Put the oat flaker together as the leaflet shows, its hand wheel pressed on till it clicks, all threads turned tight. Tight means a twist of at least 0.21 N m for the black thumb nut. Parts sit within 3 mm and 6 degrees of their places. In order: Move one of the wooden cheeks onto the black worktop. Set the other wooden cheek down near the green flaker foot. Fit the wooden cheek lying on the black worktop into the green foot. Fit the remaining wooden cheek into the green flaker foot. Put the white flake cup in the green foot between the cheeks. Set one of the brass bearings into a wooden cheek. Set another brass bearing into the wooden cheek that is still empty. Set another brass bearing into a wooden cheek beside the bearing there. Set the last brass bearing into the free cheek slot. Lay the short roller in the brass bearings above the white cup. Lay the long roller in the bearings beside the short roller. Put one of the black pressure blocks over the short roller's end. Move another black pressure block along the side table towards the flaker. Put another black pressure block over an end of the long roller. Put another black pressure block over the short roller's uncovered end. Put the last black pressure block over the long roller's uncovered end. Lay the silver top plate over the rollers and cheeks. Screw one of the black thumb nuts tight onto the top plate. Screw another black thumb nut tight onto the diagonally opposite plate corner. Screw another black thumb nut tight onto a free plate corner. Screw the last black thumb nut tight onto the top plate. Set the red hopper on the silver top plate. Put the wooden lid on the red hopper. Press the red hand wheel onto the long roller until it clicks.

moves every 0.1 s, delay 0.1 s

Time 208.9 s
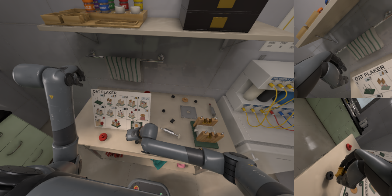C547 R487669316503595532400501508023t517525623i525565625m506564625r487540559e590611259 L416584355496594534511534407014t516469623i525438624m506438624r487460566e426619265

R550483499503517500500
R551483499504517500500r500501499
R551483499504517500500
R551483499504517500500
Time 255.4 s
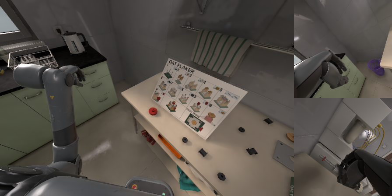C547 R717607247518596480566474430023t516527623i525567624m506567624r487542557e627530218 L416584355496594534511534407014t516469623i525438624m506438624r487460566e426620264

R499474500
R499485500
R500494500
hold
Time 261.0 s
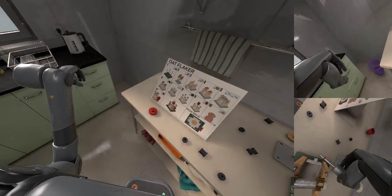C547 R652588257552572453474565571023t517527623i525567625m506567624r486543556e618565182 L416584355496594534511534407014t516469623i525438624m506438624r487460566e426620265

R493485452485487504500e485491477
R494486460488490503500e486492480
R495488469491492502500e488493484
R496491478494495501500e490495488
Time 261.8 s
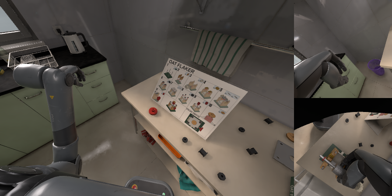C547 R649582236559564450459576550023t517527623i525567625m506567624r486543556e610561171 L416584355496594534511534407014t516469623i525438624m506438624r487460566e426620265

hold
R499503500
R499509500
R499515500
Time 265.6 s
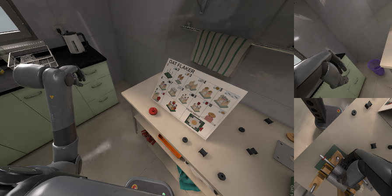C547 R649612236555564446454577545023t518527623i525567625m506567624r486543556e608571171 L416584355496594534511534407014t516469623i525438624m506438624r487460566e426620265

hold
hold
hold
R499499500t502519494i499489497m500490496
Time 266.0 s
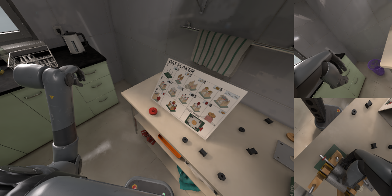C547 R649612236555564446454577545023t518527623i525567625m506567624r486543556e608571171 L416584355496594534511534407014t516469623i525438624m506438624r487460566e426620265

Rt499500500i500499500m500499500
R499498501t500499500i500501500m500501500
R497495502t501499500i500501500m500501500
R490483509t501498500i500501500m500501500
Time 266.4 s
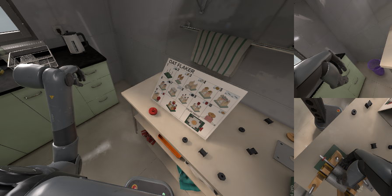C547 R649611237555564446454577545027t517526623i526570625m506569625r486543556e608571171 L416584355496594534511534407014t516469623i525438624m506438624r487460566e426620265

R485470515t500497500i500502500m500502500
R489459512t500491500i501508500m500508500r500499504e513495512
R497458505t499491500i501509500m500509500r500499505e511483507
R500472501i501506500m500506500r500499505e507483503
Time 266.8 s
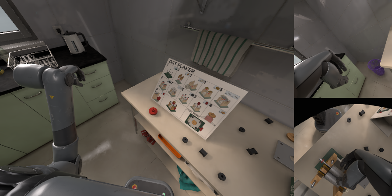C547 R645596241555564447454577545041t517518623i526576625m506575625r487542559e613567175 L416584355496594534511534407014t516469623i525438624m506438624r487460566e426620264

R500490499r500499505
Rr500499505
Rr500499504
hold
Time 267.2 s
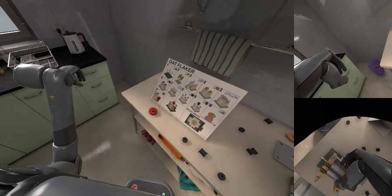C547 R645593241555564446454577545046t517515623i526578625m506578625r487541565e613566175 L416584355496594534511534407014t516469623i525438624m506438624r487460566e426620265

hold
Rr500500501
R500501500
hold
hold
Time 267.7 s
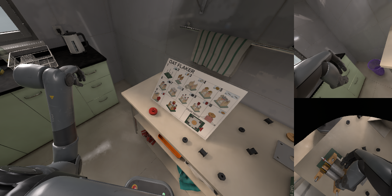C547 R645594241555564446454577545046t517515623i526578625m506578625r487540567e613566175 L416584355496594534511534407014t516469623i525438624m506438624r487460566e426620265

hold
R505502509503501501500t500497500i500503500m500503500 L500500500
R511505521506503502500
R518509533508504503500m500503500
R523513541511504504500
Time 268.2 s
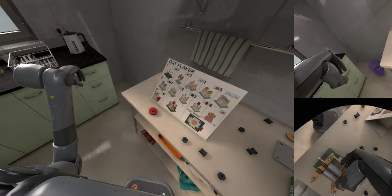C547 R648595247552568448454573550051t517513623i527581625m506580625r487540567e617566181 L416584355496594534511534407014t516469623i525438624m506438624r487460566e426620265

R525514545513505504500
R524513545513505504500e515494524
R524513545513505504500e514494525
R524513545513504504500e513496527
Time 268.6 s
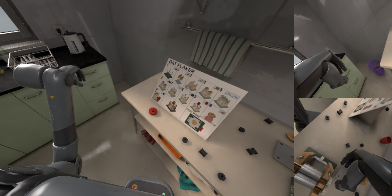C547 R658602266543579457454560565052t517512623i527581625m506581625r487540567e624564192 L416584355496594534511534407014t516469623i525438624m506438624r487460566e426620265

R525513545514504503500
R525514545514505503500
R525514545514505504500
R524513545513505504500
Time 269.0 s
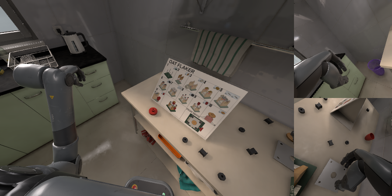C547 R668608286535589470456544579052t517512623i527581625m506581625r487540567e629562205 L416584355496594534511534407014t516469623i525438624m506438624r487460566e426620265

R524514546513505504500
R525514545514504503500
R525514545514504503500
R525515545514505504500
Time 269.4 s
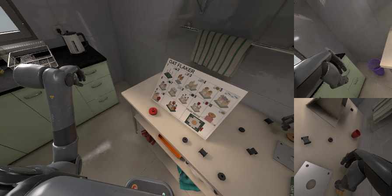C547 R678614306528595485460526588052t517512623i527581625m506581625r487540567e631566220 L416584355496594534511534407014t516469623i525438624m506438624r487460566e426620265

R524515546514505504500
R522515544513505503500
R517512537510504502500
R512508527508502502500
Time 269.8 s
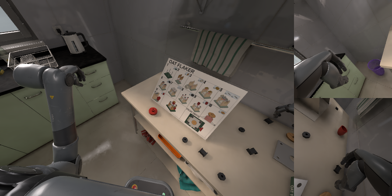C547 R688620325521598501466507594052t517512623i527581625m506581625r487540567e628573240 L416584355496594534511534407014t516469623i525438624m506438624r487460566e426620264

R506504515
hold
hold
hold
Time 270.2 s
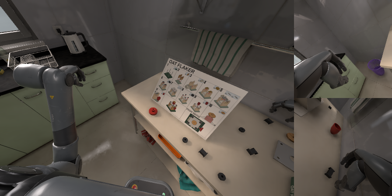C547 R690621331519598505467501594052t517512623i527581625m506581625r487540567e627573246 L416584355496594534511534407014t516469623i525438624m506438624r487460566e426620264

hold
hold
R493515500501501499500t500506500i500495500m500495500
R488530499
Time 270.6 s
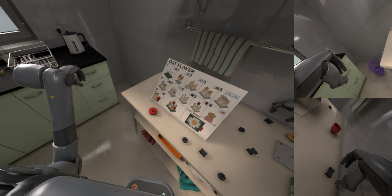C547 R689623331520598506468501595050t517513624i527580625m506580625r487540567e627574244 L416584355496594534511534407014t516469623i525438624m506438624r487460566e426620264

R490536499i500495500m500495500
R497530500t500504500i499494500m500495500
R499519500t500504500i499494500m500495500
Ri499494500m500495500
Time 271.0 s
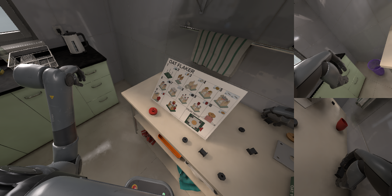C547 R687636331520598506468500595037t517520624i526572625m506573625r487540567e626580243 L416584355496594534511534407014t516469623i525438624m506438624r487460566e426620264

Rt500504500i499494500m500495500
Rt500504500i499494500m500495500
Rt500504500i499493500m500495500
Rt500504500i499493500m500495500
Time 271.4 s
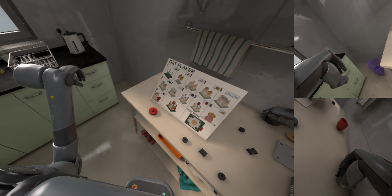C547 R687636331520598507468500595027t517523624i525567625m506567625r487540567e626580243 L416584355496594534511534407014t516469623i525438624m506438624r487460566e426620265

Rt500499500i500498499m500494500
Rt501513497i499492497m500494497r500500499
Rt503528492i499486495m500490495r500500497
R500501500t504538485i499482493m500486492
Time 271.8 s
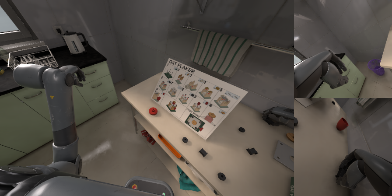C547 R687636331520598506468500595024t517524624i525564625m506564624r487540566e626580243 L416584355496594534511534407014t516469623i525438624m506438624r487460566e426620265

Rr500500497
Ri498480494m500484493r500500497
Ri498480493r500500497
R500497500m500483493r500500497
